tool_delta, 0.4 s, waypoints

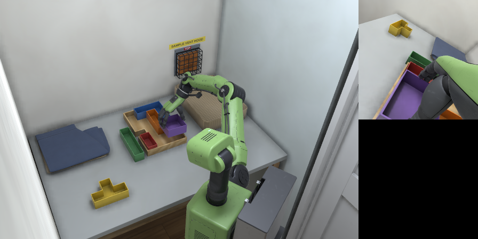R -1 1191 1359, 3 99 -10, -89 -2 -46, 94, tips 14 -11 123, 21 98 126, 4 98 125, -13 98 122. Base. Camera 1305, 2 65 76, 100 -2 0

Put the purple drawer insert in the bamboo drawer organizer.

R500508511501498499485t500543503i500480503m500486500r501493501 B500500500
